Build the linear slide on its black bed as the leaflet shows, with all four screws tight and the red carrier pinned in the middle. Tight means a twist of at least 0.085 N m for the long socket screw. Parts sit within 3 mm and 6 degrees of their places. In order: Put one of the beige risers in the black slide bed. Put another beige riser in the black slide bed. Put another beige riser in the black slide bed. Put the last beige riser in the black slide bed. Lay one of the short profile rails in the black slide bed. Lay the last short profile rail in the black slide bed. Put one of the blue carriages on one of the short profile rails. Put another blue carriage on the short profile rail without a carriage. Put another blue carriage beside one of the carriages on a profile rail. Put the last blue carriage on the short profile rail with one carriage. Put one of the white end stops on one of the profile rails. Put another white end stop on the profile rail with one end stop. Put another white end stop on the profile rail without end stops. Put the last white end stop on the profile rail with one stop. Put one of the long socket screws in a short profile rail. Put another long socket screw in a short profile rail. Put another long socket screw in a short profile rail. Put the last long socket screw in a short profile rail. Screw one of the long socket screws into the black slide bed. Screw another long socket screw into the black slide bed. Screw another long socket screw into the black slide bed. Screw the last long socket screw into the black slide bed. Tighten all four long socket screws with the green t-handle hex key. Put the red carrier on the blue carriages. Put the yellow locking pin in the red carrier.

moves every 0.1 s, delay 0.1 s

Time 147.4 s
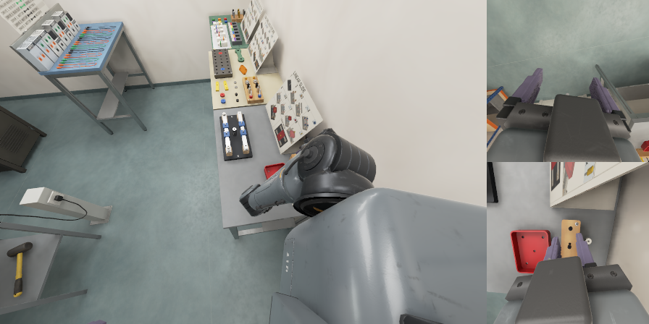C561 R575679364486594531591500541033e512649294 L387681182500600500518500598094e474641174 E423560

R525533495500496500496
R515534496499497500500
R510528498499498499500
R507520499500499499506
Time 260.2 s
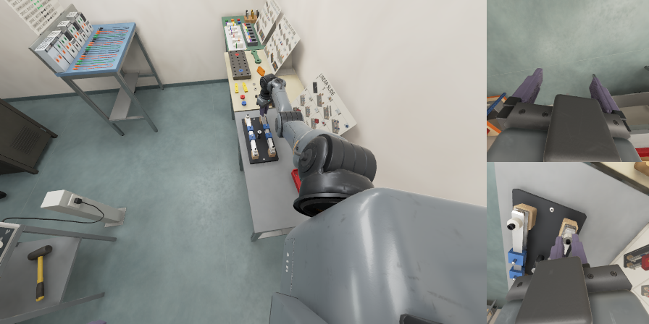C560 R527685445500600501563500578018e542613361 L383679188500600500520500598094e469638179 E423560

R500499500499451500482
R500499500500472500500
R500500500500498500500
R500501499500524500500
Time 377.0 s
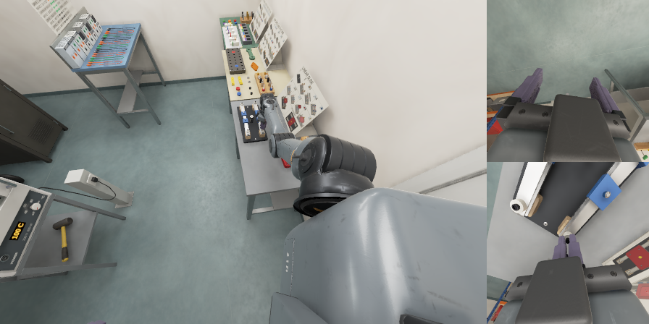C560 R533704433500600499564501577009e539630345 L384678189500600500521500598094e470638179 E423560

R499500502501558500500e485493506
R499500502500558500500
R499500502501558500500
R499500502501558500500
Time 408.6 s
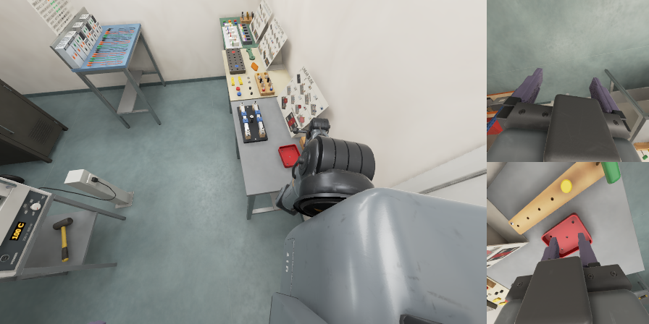C560 R593691376508599508485509402039e545652295 L384678189500600500521500598094e470638179 E423560

R539503464499483497500e491500497
R536503466499484497500e494500499
R531502471499487497500e497500500
R523502478500490498500
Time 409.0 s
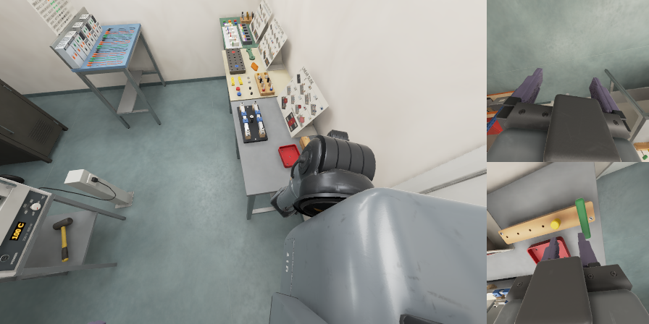C560 R605692361510599510508509401039e537652296 L378677192500600500523500597094e465637181 E423560

R516502486500493498500
R509501491499496499500
hold
hold
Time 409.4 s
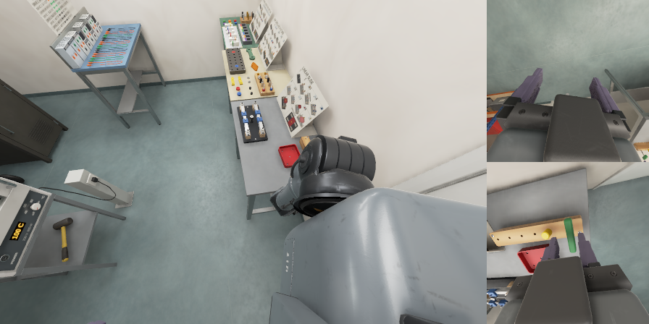C560 R614693357511599510516508402039e541652296 L384678189500600500521500598094e470638179 E423560

R500500501500500500500
R500500500
hold
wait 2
R500508499498500502496
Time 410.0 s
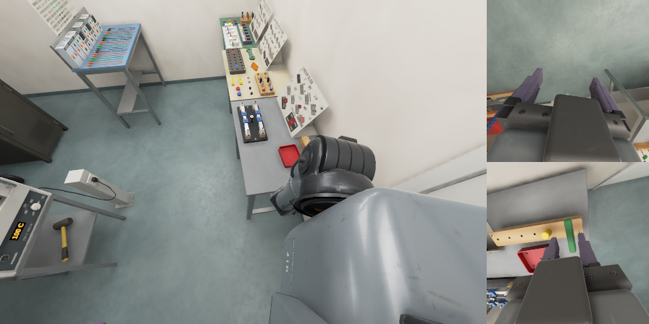C560 R610692357511599510515508401039e537652296 L378677192500600500523500597094e465637181 E423560

R499515499495500505500
R499518498494500506500
R499519498494500506506
R499519498496500505500
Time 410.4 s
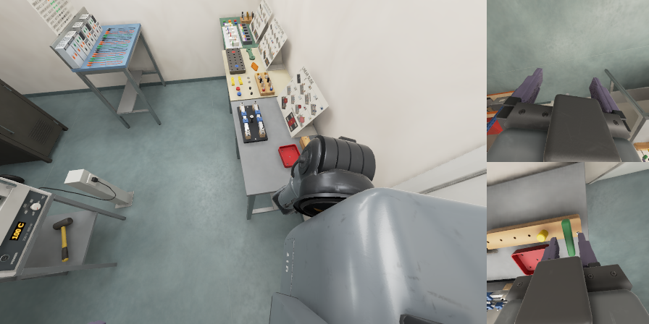C560 R613700356504600503516502401036e545652298 L384678189500600500521500598094e470638179 E423560

R500516500
R500515500
R499515499499500500500
R500511500
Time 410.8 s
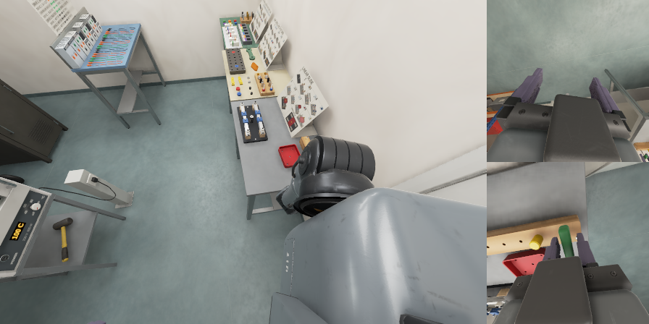C560 R610705356500600500514500401035e543651297 L378677192500600500523500597094e465637181 E423560

R501506501
R500504500
R499503500501500500465
hold
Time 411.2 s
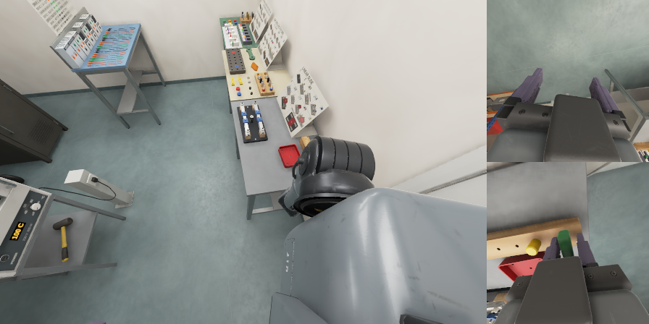C560 R610709356500600500515499401035e545651296 L378677192500600500523500597094e465637181 E423560

R500501500
hold
hold
hold
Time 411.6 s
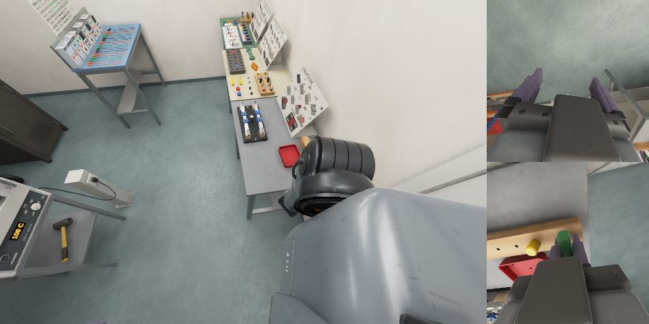C560 R610709356500600501515500401020e545652296 L378677192500600500523500597094e465637181 E423560

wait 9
R500495500
R500489500
R500485500
R500485500
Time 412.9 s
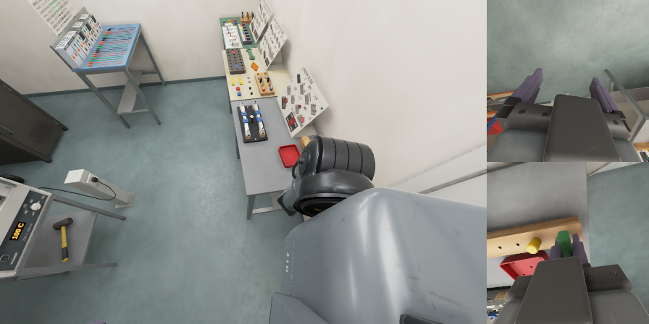C560 R613708356500600501516500401020e548652296 L384678189500600500521500598094e470638179 E423560

R500486500
R500485500
R500485500
R500486500
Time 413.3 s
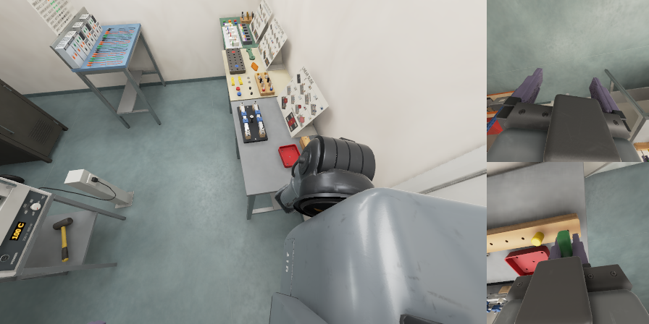C560 R613701356500600501516500401020e546652299 L384678189500600500521500598094e470638179 E423560

R500488500
R500491500
hold
hold
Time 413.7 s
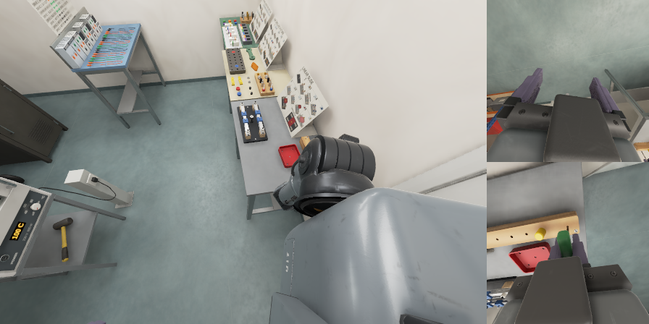C560 R609695356500600500515500401020e540651302 L378677192500600500523500597094e465637181 E423560

R500500500
hold
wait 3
R494494505503495497500
R486488511507490493500
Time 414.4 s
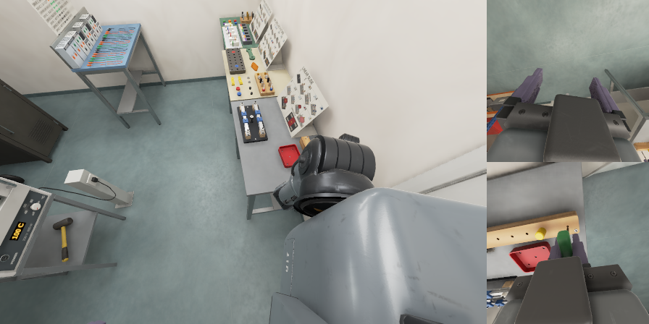C560 R612695357502600502519502402020e543652300 L384678189500600500522500598094e470638179 E423560

R476484517510484490500
R469482523511480489500
R465486530507479492500
R463491535503479496500
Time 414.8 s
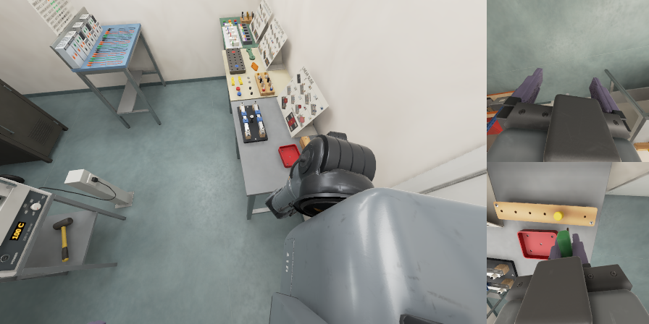C560 R599688367514597518546510412020e536652292 L384678189500600500521500598094e470638179 E423560

R463493538501480498500
R462494538501480499500
R462495537501480499500
R462495536501480499500
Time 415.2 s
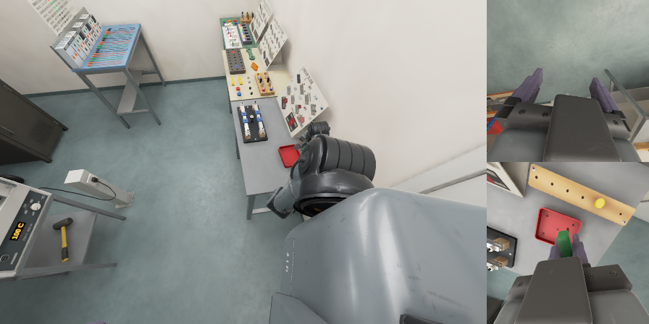C560 R579684383510597523570509429020e533651296 L378677192500600500523500597094e465637181 E423560

R463495537501480498500
R463495538501480498500
R463496537498481499500
R463497536496481499500
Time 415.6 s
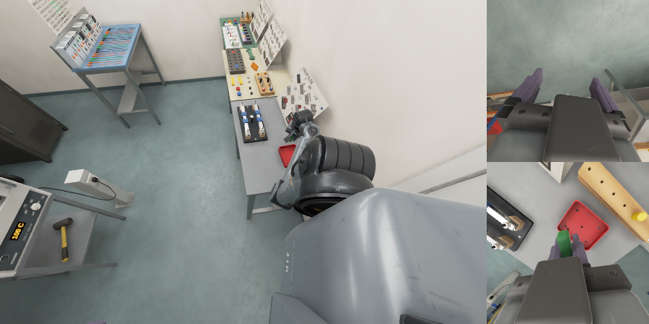C560 R566683399506597524589506455020e540651305 L384678189500600500521500598094e470638179 E423560

R463497537495482499500
R463498536494482499500
R464498536494482500500
R464498536494482500500
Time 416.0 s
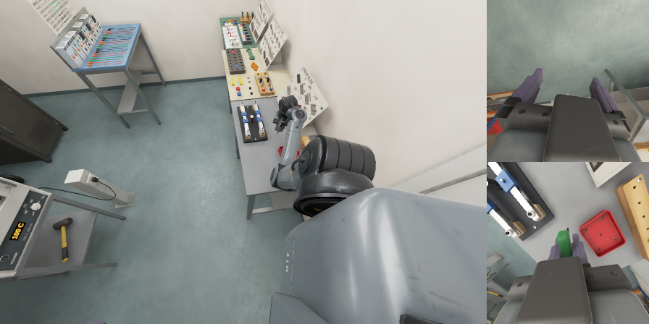C560 R549683416501599516598502481020e541645322 L384678189500600500521500598094e470638179 E423560

R467499534494484499500
R471500530495486499500e502476540
R477502524494489500500e502475536
R483505519493492500500
